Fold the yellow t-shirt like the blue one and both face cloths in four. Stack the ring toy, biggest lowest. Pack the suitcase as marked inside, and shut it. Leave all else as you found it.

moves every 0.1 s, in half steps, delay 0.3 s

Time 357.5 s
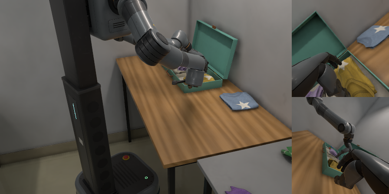C529 R548652561507587550512450586021t517528623i525566624m506565625r486568621e503569460 L566656610500600500402500482081t514502624i528405625m506405625r483405621e456602636

L501552497
L499530498
L497510499
hold
hold
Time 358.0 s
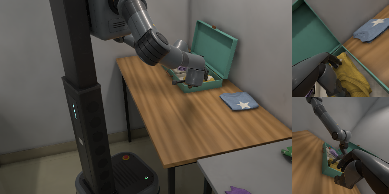C529 R548652561507587550512450586021t517528623i525566624m506565625r486568621e503569460 L566669608500600500402500482081t514502624i528405625m506405625r483405621e458602631

hold
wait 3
L501506502
L501510502
L500508500
hold
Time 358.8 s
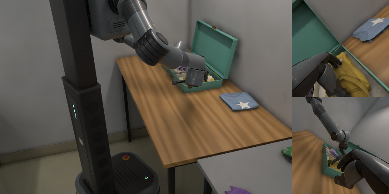C529 R548652561507587550512450586021t517528623i525566624m506565625r486568621e503569460 L566670608501600500402501482081t514502624i528405625m506405624r483405621e458602631

hold
hold
L498482501t503499500i500501500m500503500r500504500
L496460501500500500500t503493500i499507500m500509500r501509500
L496446501501500497500t503489500i499510500m500512500r501513500e489500525
L497438503503500495500t501489500i499510500m500512500r501512500
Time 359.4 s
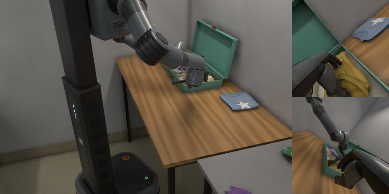C529 R548652561507587550511450586021t517528623i525566624m506565625r486568621e503569460 L566670608501600500402501482081t514502624i528405625m506405624r483405621e458602631

L496432508501500491500t500489500i499510500m500505500r500505500
L496428512502500487500t500497500i500503500m500505500r500504500
L495424523504498480500t500497500i500504500
L495424535506498475500t500502500i500501500m500499500e467500541
L495424548506496473500t501487499i499509499m500503500e466496550
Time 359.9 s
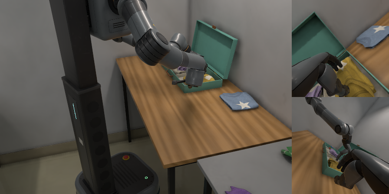C529 R548652561507587550512450586021t517528623i525566624m506565625r486568621e503569460 L565656609505600501402505482055t517490624i527417625m506418624r484419621e455603636

L498422556505496471500t500499500i500502500m500501500e464496544
L499426559505498471500t500492499i500504499m500504500
L502428561506498473500t500503500i500497500m500499500
L505432564506496473500m500499500
L512436566506496473500m500499500
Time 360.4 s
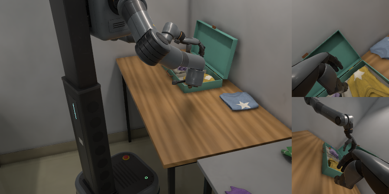C529 R548652561507587550511450586021t517528623i525566624m506565625r486568621e503569460 L565635619528596506406528480042t517482624i526425625m506422624r485421621e446603646

L518444566506496475500
L522446564507498477500e494490519
L524452559505498477500e499490515
L527454554506498479500
L530460545506498481500
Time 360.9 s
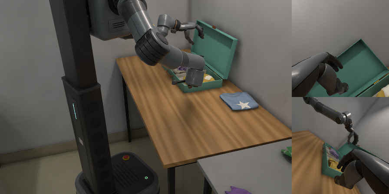C529 R548652561507587550511450586021t517528623i525566624m506565625r486568621e503569460 L568616637551585512417552480046t517484623i526422625m506421624r485421621e439602653

L532466538505498484500
L534470533504500486500
L532476527502500489500
L518486517
L506494504
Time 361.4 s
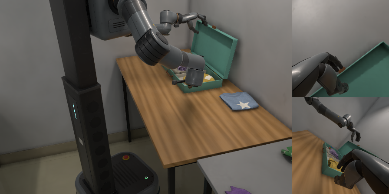C529 R548652561507587550512450586021t517528623i525566624m506565625r486568621e503569460 L576604651565574517428567482046t517484623i526422625m506422624r485421621e441600654

hold
hold
L510502503
L519502506
L523502507
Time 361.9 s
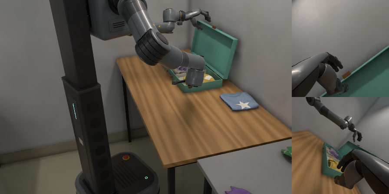C529 R548652561507587550512450586021t517528623i525566624m506565625r486568621e503569460 L581601654569571517431571483046t517484623i526422625m506422624r485421621e444599654

L525502506
L527506506
L528508507
L528510507
L528514507e524494490
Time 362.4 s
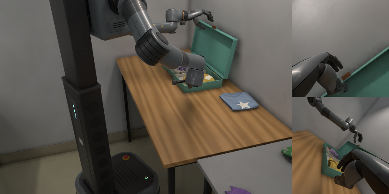C529 R548652561507587550512450586021t517528623i525566624m506565625r486568621e503569460 L586601655569571517431571483046t517484623i526422625m506422624r485421621e449598652

L525516506e523496486
L519520506e517500482
L509524501e509506478
L502524499e501508478
L498524501e500510481
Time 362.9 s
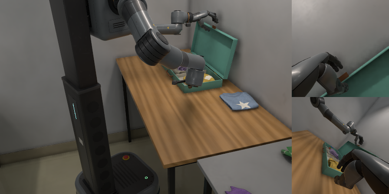C529 R548652561507587550512450586021t517528623i525566624m506565625r486568621e503569460 L593605657568571517431571483046t517484623i526422625m506422624r485421621e456597649

L498522501e499508484
hold
hold
L500500500
hold
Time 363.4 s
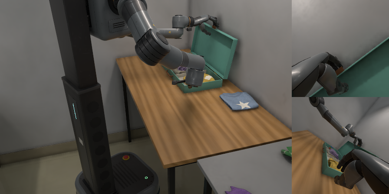C529 R548652561507587550512450586021t517528623i525566624m506565625r486568621e503569460 L594611658568571517431571483046t517484623i526422625m506422624r485421621e457599644

L497500499
L493498498
L487496498
L482496498
L479496494
L477496493
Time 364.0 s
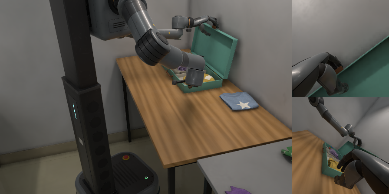C529 R548652561507587550512450586021t517528623i525566624m506565625r486568621e503569460 L594611657569571517431571483046t517484623i526422625m506422624r485421621e456599644

L473496494
L473498494i500501500
L473498494
L472498493
L474498492
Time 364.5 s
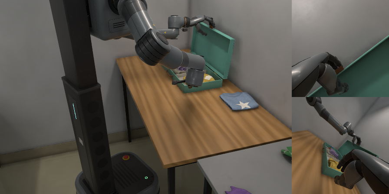C529 R548652561507587550512450586021t517528623i525566624m506565625r486568621e503569460 L587610656569571517431571483047t517484623i526421625m506422624r485421621e450601646

L475500494
L479500494i500502500
L482500496
L484498497
L491500499
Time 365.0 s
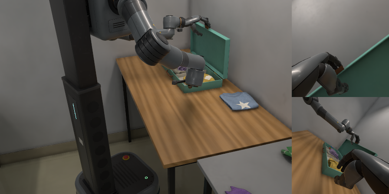C529 R548652561507587550512450586021t517528623i525566624m506565625r486568621e503569460 L580610654569571517431571483047t517485624i526421625m506422624r485421621e444603648

hold
hold
L493500498
L484500497i500500499e485502505
L479502494e481502506
L479500494
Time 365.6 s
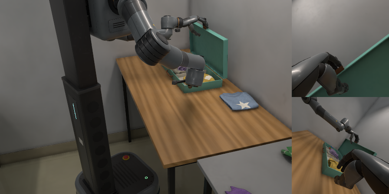C529 R548652561507587550512450586021t517528623i525566624m506565625r486568621e503569460 L578610653568571517431571483046t517485624i526422625m506422624r485421621e441604648

L477502493i500499500
L475504494i500499501
L472504493
L470506493
L470506493i500501500
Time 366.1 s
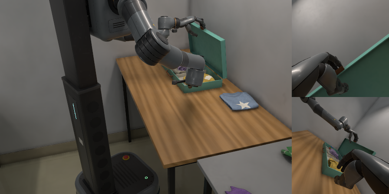C529 R548652561507587550511450586021t517528623i525566624m506565625r486568621e503569460 L573610652569571517431571483046t517485624i526422624m506422624r485421621e436605649

L470506493
L470508493
L472508493
L474508492
L475510494
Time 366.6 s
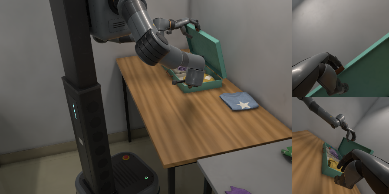C529 R548652561507587550511450586021t517528623i525566624m506565625r486568621e503569460 L565612650568571517431571483047t517485624i526421625m506422624r485421621e428607648

L477508495e475502496
L480508496e478502497
L482508496e481502494
L484508497e485504492
Le490502495
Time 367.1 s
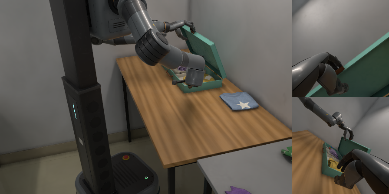C529 R548652561507587550511450586021t517528623i525566624m506565625r486568621e503569460 L558614648568571517431571483047t517485624i526422625m506422624r485421621e421608645

L497502499
hold
hold
hold
Le500498506
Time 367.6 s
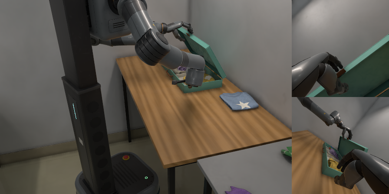C529 R548652561507587550511450586021t517528623i525566624m506565625r486568621e503569460 L555615648569571517431571483046t517485624i526422625m506422624r485421621e417609644

Le502490525
Le503478546
Le505470558
L498502501e505472551
L494504500499500498500e496484527
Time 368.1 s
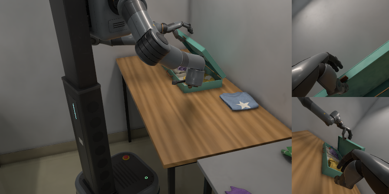C529 R548652561507587550511450586021t517528623i525566624m506565625r486568621e503569460 L555615648569571517431571483047t517485624i526422625m506422624r485421621e418608646

L486506496
L482508496501500497500
L481510494501500496500
L481512494502500493500
L480514496502500493500
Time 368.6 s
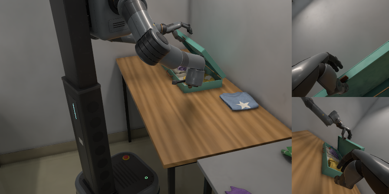C529 R548652561507587550512450586021t517528623i525566624m506565625r486568621e503569460 L553616647569570517432571483047t517485624i526422625m506422624r485421621e417603655

L477516495501500491500
L477518495501500491500
L479520494503500490500
L479520494503500490500
L480522496502500493500e484492510
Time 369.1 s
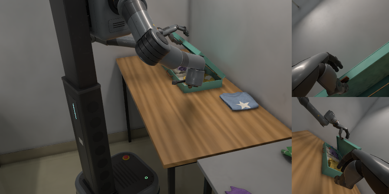C529 R548652561507587550512450586021t517528623i525566624m506565625r486568621e503569460 L548619646573565518437576484047t517485624i526422625m506422624r485421621e410606648

L482520496502500493500t499500500e487492513
L484518495502500493500e491490518
L485516494502500493500e494490519
L487514498500500494500t500499500e494490515
L489512498501502496500e497492510
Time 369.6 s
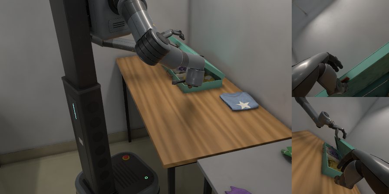C529 R548652561507587550511450586021t517528623i525566624m506565625r486568621e503569460 L542625645578559520443581485047t517485624i526422625m506422624r485421621e405605649

Le498496507
Lt500498500
hold
hold
L497506499
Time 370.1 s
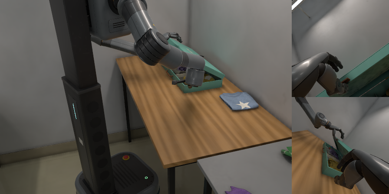C529 R548652561507587550511450586021t517528623i525566624m506565625r486568621e503569460 L539628644581555520446583487048t516486624i526422625m506422624r485421621e404603652

L493512498t501498500
L491518499
L489520498
L489522498499500503500
L489524498
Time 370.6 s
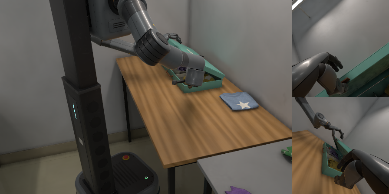C529 R548652561507587550511450586021t517528623i525566624m506565625r486568621e503569460 L538630644581555520446583487047t517485624i526422625m506422624r485421621e404603653

L489528498t500499500
L488530496
L490530497501500502500
L490530497
L490530497
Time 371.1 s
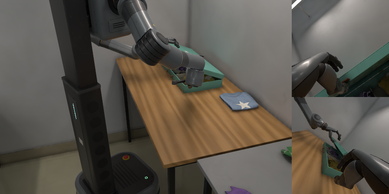C529 R548652561507587550511450586021t517528623i525566624m506565625r486568621e503569460 L535637643580556520445583486047t517485624i526422625m506422624r485421621e403602653

L491530499499500503500
L493530498
L493530498
L495530497
L495528497499500503500
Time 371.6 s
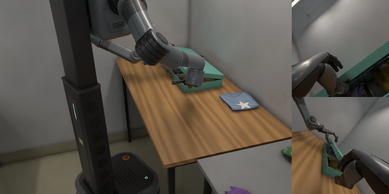C529 R548652561507587550512450586021t517528623i525566624m506565625r486568621e503569460 L533645642579558520444582486047t517485624i526422625m506422624r485421621e404602653

L496524499
L497522499
L497520499
L497516499
L497510499
